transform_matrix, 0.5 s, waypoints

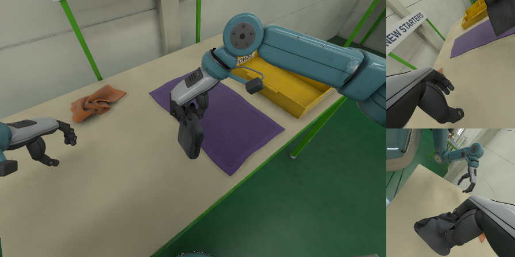R 446 -22 202, 0 -1 -100, -11 99 -1, 7, tips 13 31 124, 20 52 126, 4 54 125. L 414 301 152, 0 0 -100, -95 30 0, 46, tips 15 -16 124, 21 -77 125, 4 -77 125. Base. Head -5 52. Camera 143 -5 554, 62 -5 -79, -8 -100 0
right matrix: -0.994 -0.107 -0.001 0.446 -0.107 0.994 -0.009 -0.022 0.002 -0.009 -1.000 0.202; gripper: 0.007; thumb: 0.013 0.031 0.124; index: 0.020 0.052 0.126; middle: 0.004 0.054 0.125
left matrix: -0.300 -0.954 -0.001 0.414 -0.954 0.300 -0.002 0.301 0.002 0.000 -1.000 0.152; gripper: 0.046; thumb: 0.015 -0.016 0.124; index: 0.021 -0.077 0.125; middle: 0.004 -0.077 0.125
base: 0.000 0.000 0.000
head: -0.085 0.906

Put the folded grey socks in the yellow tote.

right matrix: -0.994 -0.107 -0.002 0.446 -0.107 0.994 -0.008 -0.023 0.003 -0.008 -1.000 0.202; gripper: 0.000; thumb: 0.016 0.048 0.119; index: 0.021 0.041 0.121; middle: 0.004 0.049 0.123
left matrix: -0.300 -0.954 -0.002 0.414 -0.954 0.300 -0.001 0.300 0.001 0.001 -1.000 0.152
base: 0.043 -0.112 0.131
head: -0.083 0.906
